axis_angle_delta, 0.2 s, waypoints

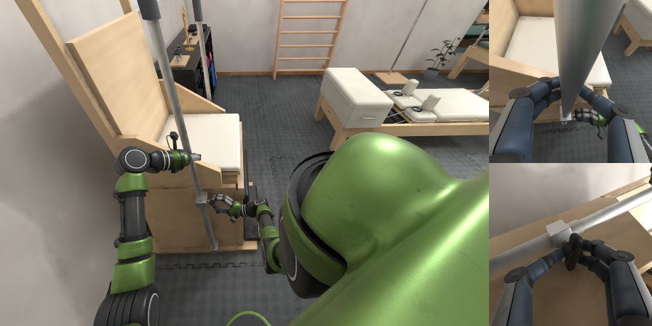R 572 -355 674, 81 49 33, -14 -39 91, 16, tips 0 -18 143, 12 18 146, -12 13 145. L 610 -314 982, 49 -64 -59, -79 -61 0, 18, tips 0 18 144, 12 -16 146, -12 -19 146. Camera 92 -63 1484, 48 -51 -71, -73 -69 0

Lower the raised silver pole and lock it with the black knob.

right position: -0.2 0.1 0.2; rotation: -0.14 -0.84 -0.53 1.0; gripper: 0.1; thumb: 0.0 2.5 -1.1; index: 0.0 -2.3 -1.0; middle: 0.0 -2.2 -1.3
left position: -0.1 0.1 -0.6; rotation: -0.91 -0.41 -0.07 0.5; gripper: 0.4; thumb: 0.0 -3.1 -1.7; index: 0.0 2.4 -1.2; middle: 0.0 2.7 -1.2
